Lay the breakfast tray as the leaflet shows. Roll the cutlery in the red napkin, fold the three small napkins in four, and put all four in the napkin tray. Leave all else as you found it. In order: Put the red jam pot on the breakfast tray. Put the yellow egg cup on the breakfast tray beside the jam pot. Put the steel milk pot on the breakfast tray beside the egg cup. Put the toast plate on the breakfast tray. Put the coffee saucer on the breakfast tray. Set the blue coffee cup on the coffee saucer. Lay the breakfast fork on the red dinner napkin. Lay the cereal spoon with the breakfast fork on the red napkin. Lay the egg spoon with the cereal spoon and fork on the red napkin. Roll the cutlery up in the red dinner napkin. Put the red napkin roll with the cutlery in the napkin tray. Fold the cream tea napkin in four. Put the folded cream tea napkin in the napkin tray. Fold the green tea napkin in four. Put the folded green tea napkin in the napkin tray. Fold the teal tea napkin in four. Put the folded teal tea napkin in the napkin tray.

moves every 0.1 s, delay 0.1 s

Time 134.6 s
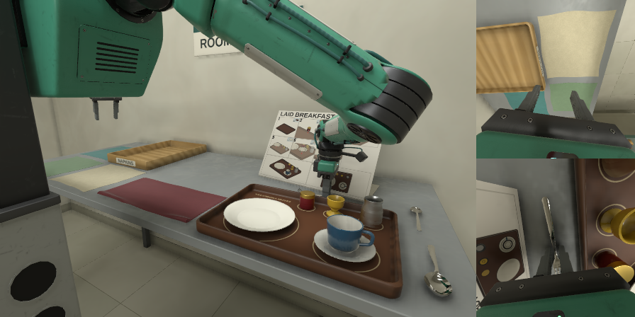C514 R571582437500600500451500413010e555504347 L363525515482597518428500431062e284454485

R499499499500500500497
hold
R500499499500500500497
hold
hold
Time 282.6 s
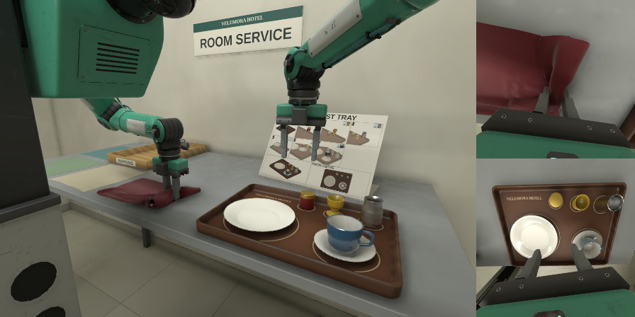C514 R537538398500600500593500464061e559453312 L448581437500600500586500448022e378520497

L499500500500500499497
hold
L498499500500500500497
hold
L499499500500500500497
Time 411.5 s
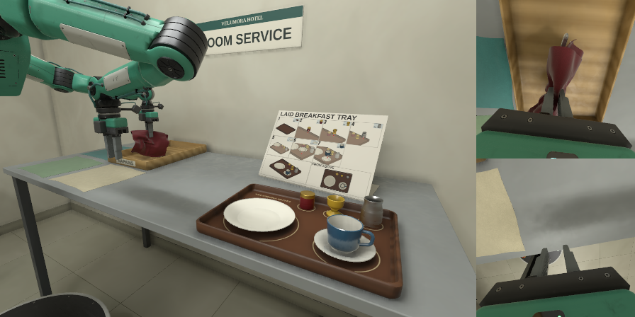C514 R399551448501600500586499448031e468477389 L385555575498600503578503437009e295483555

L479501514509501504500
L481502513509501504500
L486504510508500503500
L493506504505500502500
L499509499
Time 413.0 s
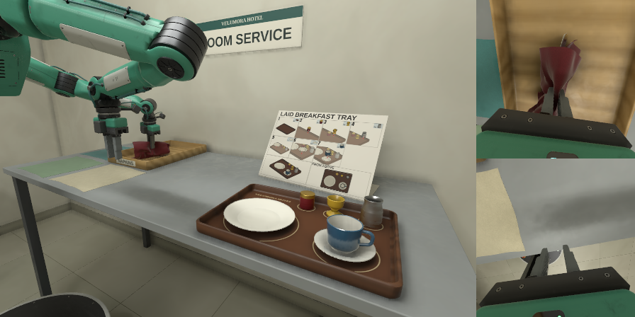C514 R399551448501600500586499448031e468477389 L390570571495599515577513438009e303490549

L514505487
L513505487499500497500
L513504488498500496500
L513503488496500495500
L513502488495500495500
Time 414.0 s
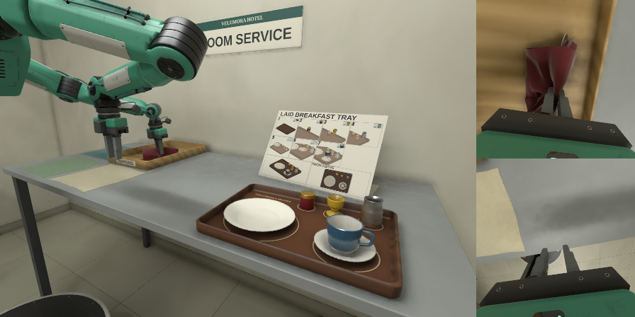C514 R399551448501600500586499448031e468477389 L405574559511599503578493437009e309495543

L511501490496500495500
L508500491497500496500
L504499495498500497505
hold
hold
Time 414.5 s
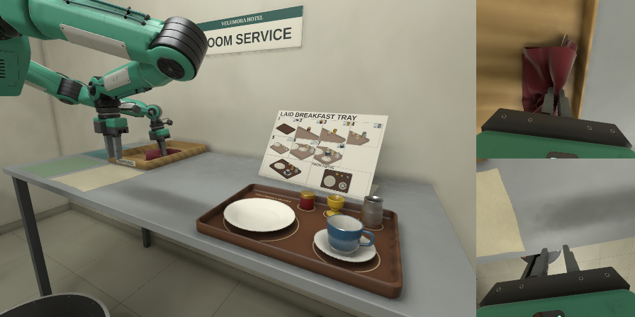C514 R399551448501600500586499448031e468477389 L409575555517599498577485438008e310497542

hold
hold
L499498499
hold
hold
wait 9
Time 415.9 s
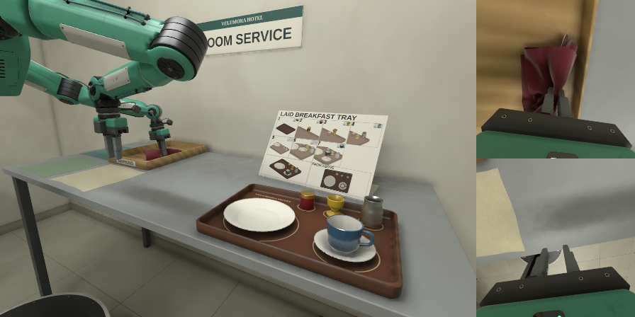C514 R399551448501600500586499448031e468477389 L409575555517599498577485438008e310497542

L498498500499500498500
L497498500497499497500
L496498501496499496500
L496498501496499495500
L496498501496499494500
L496497500496499495500
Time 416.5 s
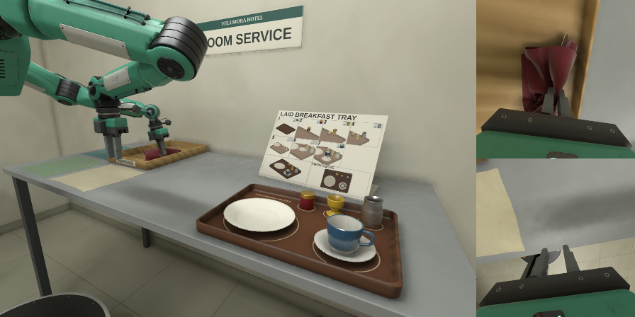C514 R399551448501600500586499448031e468477389 L408574556523597493577477440008e305499543

L496497501496498495500
L497497501496499495500
L496498500496499495500
L496498501496499495500
L496497501496499494500
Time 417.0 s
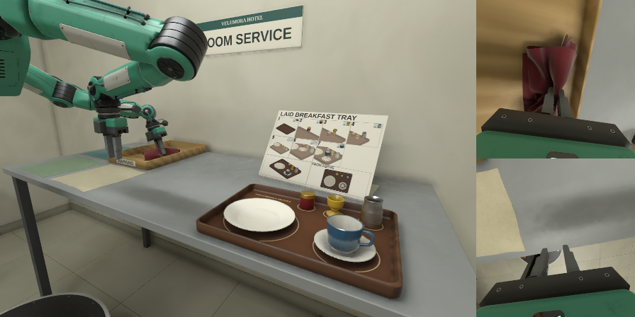C514 R399551448501600500586499448031e468477389 L407574556532594486575466444008e300501544

L496497501496499495500
L496497501496498495500
L497497500496499495500
L496498500496499495500
L496498501496499495500
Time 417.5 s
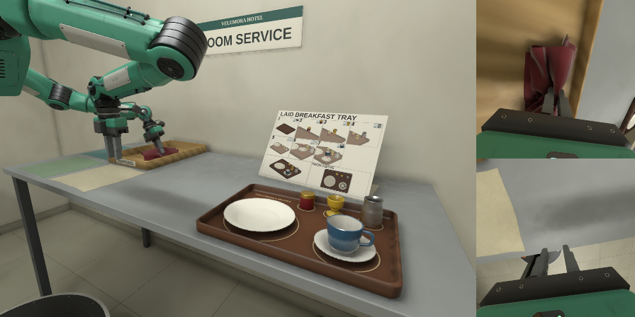C514 R399551448501600500586499448031e468477389 L406573557540589480573456448008e294504545

L495499501496499495500
L495500501496498494500
L495500501496498494500
L495500502496498495500
L496500502496499495500
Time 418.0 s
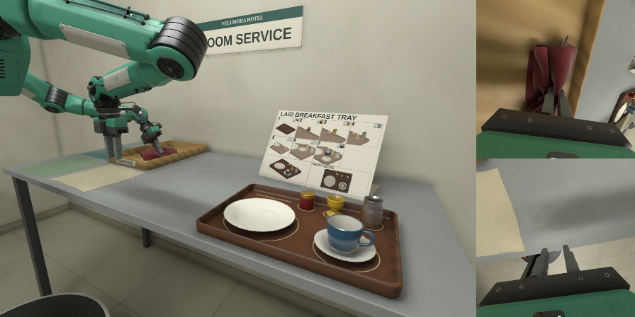C514 R399551448501600500586499448031e468477389 L404574558549583475570445454008e289508544

L496501501496499495500
L495500501497498495500
L495500501497498495500
L495500502496499495500
L495500502496499495505
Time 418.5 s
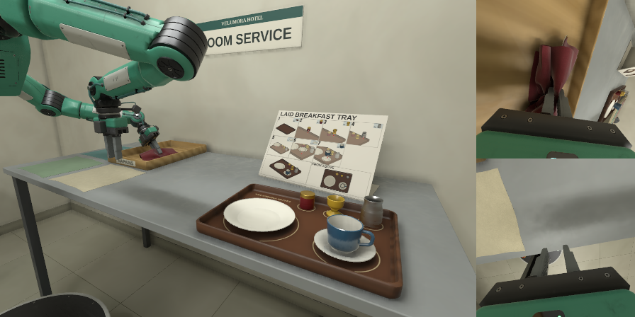C514 R399551448501600500586499448031e468477389 L402575559558576471565435460007e285511542

L495501501496499495500
L495500501496499494500
L496500501496499494500
L496501501496500495500
L496502501496500495500
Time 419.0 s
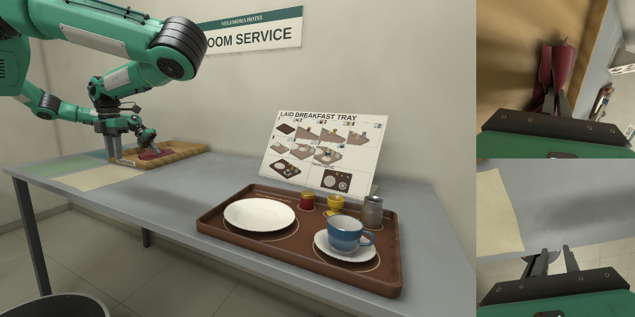C514 R399551448501600500586499448031e468477389 L400576560564569467560428466007e282515540

L496501501496500495500
L495502501497500495500
L496500501497501496500
hold
hold
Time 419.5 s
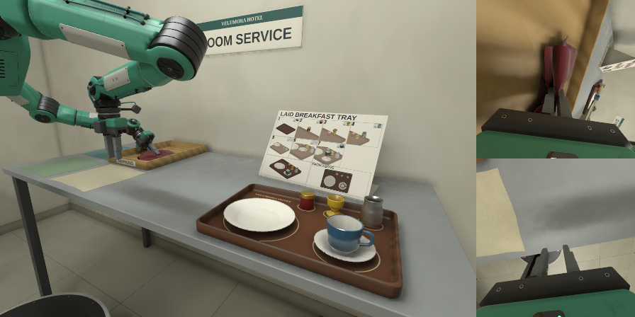C514 R399551448501600500586499448031e468477389 L399577561569561462554421470007e282517538

hold
hold
hold
hold
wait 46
L498498500500500499512
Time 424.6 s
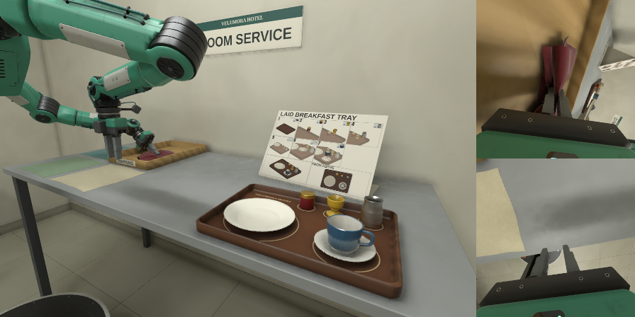C514 R399551448501600500586499448031e468477389 L399577561569562462554421470007e282517538

L498497500
L498497499500500500500
L499498499
hold
hold
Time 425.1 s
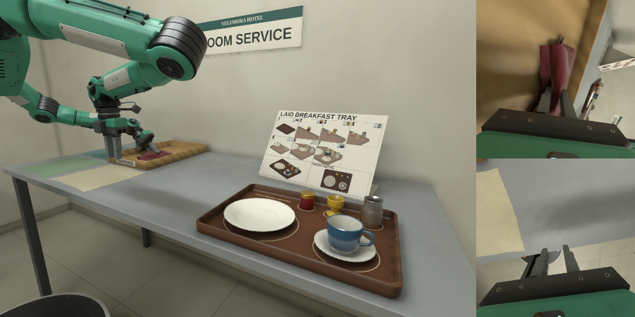C514 R399551448501600500586499448031e468477389 L399576561569561462554421470019e282517538

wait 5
L495494501
L492489503
L490486505
L490487505
L491488504
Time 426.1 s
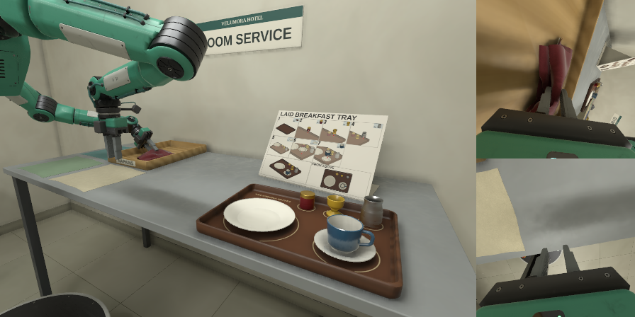C514 R399551448501600500586499448031e468477389 L396572563569561462554421470019e278516540

L492488502500500500503
L493488501502500503500
L493490500503500506504
L494490500504500508500
L494491497505501509504
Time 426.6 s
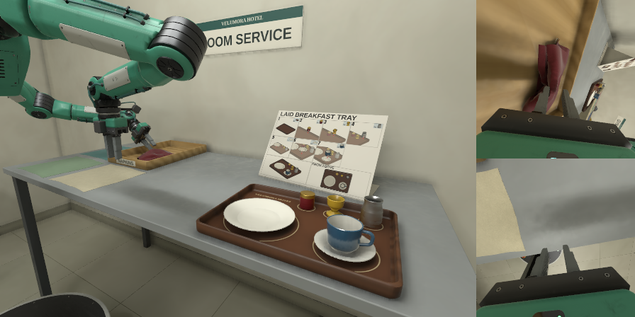C514 R399551448501600500586499448031e468477389 L392567564564568464559426468026e274512544

L495490497506501510500
L495491497506501511504e504488508
L496491497506501510500e506488507
L495491496506501510504
L494490497506500510500
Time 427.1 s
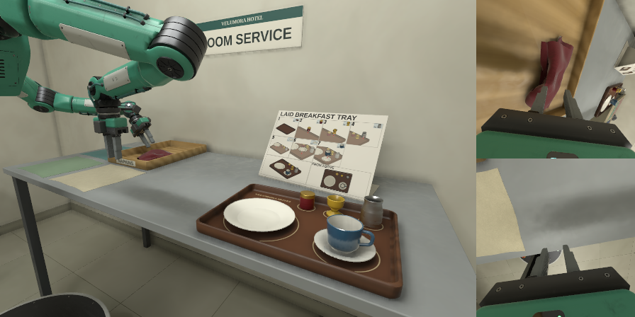C514 R399551448501600500586499448031e468477389 L390562562550582472571443459038e274505549

L495490497506500510505
L495490497505501511500
L495490497505501511504
L495490497506501511500
L494490496506500510504
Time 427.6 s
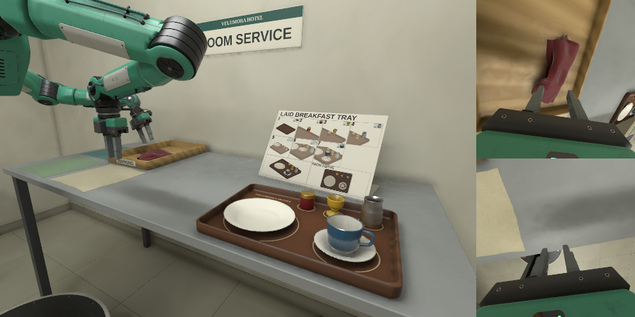C514 R399551448501600500586499448031e468477389 L388557561532593482580464453051e279497553

L494489497506500510500
L494490497506501510504
L495490497505501510500
L495489497505501510503
L495490497505500510500
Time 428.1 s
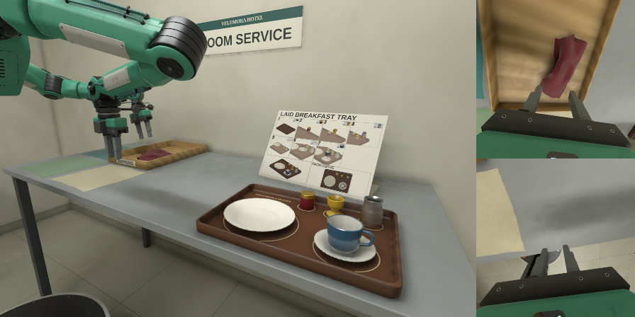C514 R399551448501600500586499448031e468477389 L386552560516598491584482450058e284490555

L495491498505500509500
L496493498504501507500
L496494499503501505500
hold
L498498499500500501503
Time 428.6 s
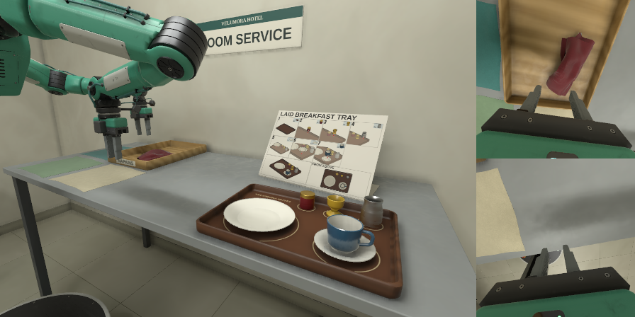C514 R399551448501600500586499448031e468477389 L384549559505600497585495448058e289486555

hold
hold
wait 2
L499500501500503499500
L498501502500506499505
L497503503501510500500
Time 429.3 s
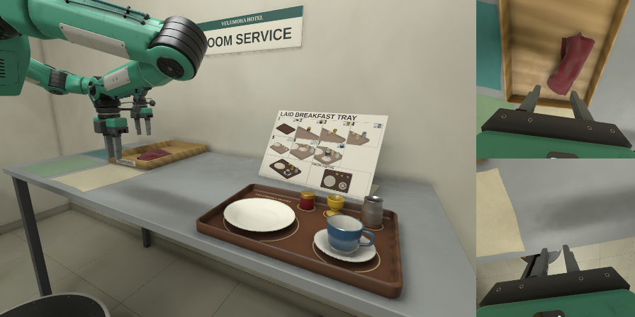C514 R399551448501600500586499448031e468477389 L384550559505600497584494446061e289487555

L497505503501513500508
L497506504501516500500
L496507504501518500505
L496506505501519500500
L496506505500518500505
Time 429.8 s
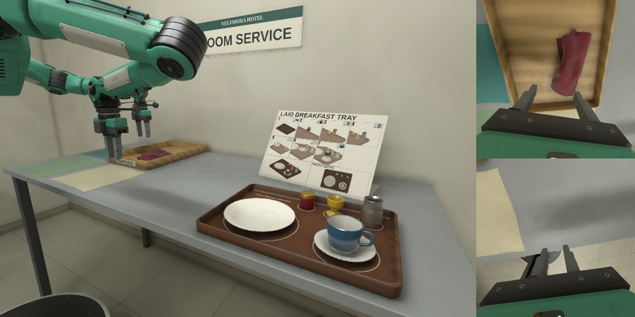C514 R399551448501600500586499448031e468477389 L383553562504600497566496425075e289486556

L496506505500518500500
L496507504501518500505
L496507504501518500500
L496506505501518500505
L496506505501518500500
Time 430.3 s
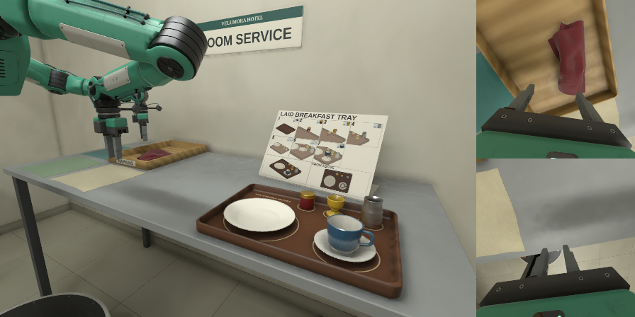C514 R399551448501600500586499448031e468477389 L382557564502600497538497408090e289486556

L496506505501518500504
L496507504501518500500
L497506505501518500505
L497507505500518500500
L496506505500518500505
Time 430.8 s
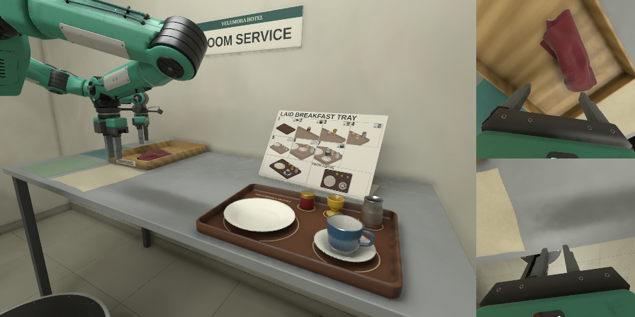C514 R399551448501600500586499448031e468477389 L381561567501600498506498400099e290486555

L496507504501518500500
L496506505501518500505
L496507505501518500500
L496509505501518500500
L497514504501517500500
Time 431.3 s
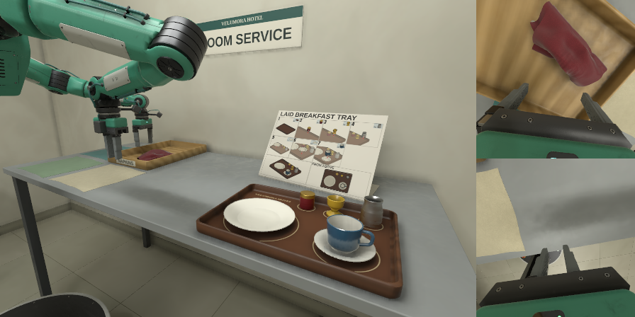C514 R399551448501600500586499448031e468477389 L380565570500600499473499404109e290486555

L498517504500514500500
L498518503500512500500
L498517503500510499500
L498515502500507499500
L499513500500504500500
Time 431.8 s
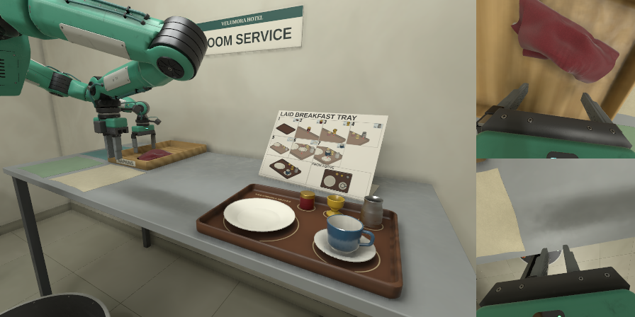C514 R399551448501600500586499448031e468477389 L379574572500600500451500413109e292490553

L499511500500502500500
L499510499
L499509500
L500509499
L500505499
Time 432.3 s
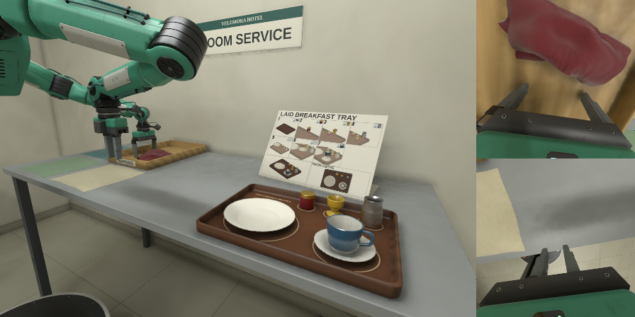C514 R399551448501600500586499448031e468477389 L379580573500600499449499414109e294493551

hold
hold
hold
L503499497
L507499495
L509499493
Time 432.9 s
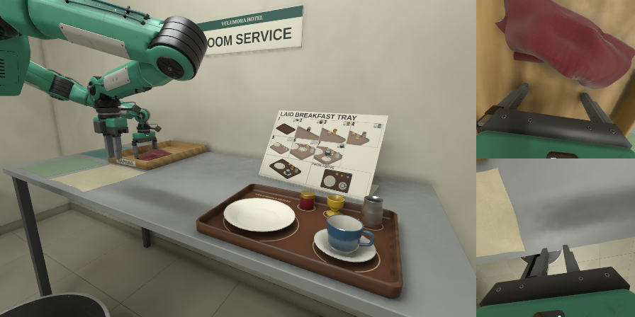C514 R399551448501600500586499448031e468477389 L381581572500600499449499414109e296493550

L509499493
L510499493
L509499494
L509499493
L510499493
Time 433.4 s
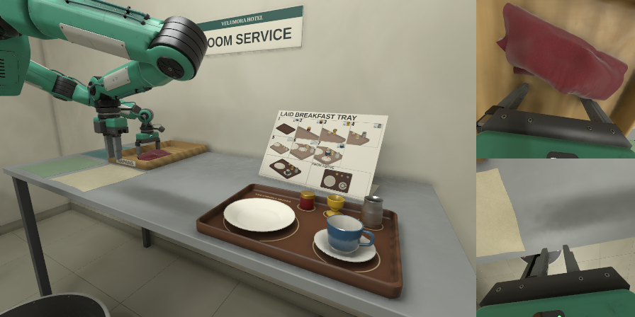C514 R399551448501600500586499448031e468477389 L386581568500600499449499414109e301493548

L509499494
L509499493
L509499493
L510499494
L510499494
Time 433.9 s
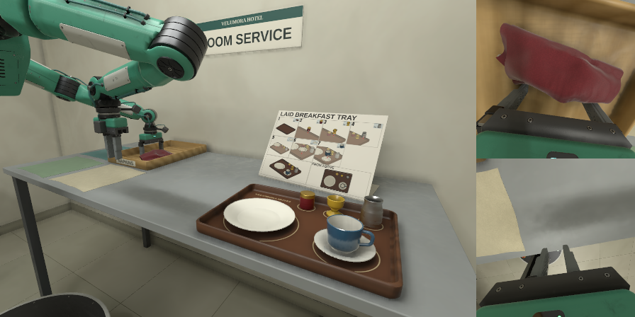C514 R399551448501600500586499448031e468477389 L392581565500600499449499414109e307494545

L510499493
L509499493
L509499493
L509499494
L509499493
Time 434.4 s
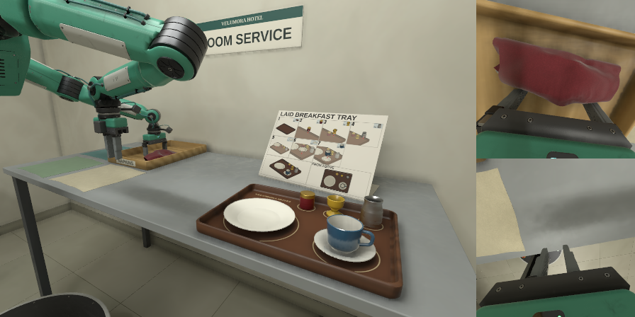C514 R399551448501600500586499448031e468477389 L397581562500600499449499414109e312494542

L509499493
L508499494
L505499496
hold
hold
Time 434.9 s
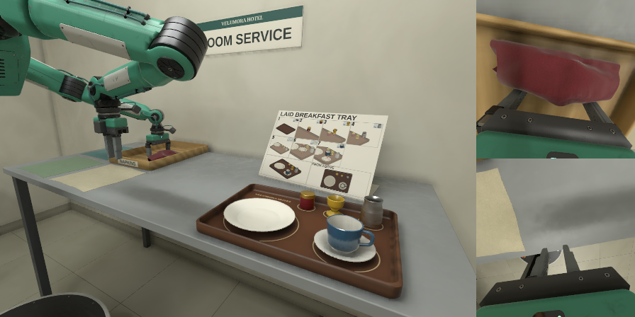C514 R399551448501600500586499448031e468477389 L401581559500600499449499414109e316494540

hold
hold
L501498498
L503497497
L505497496
L505498496
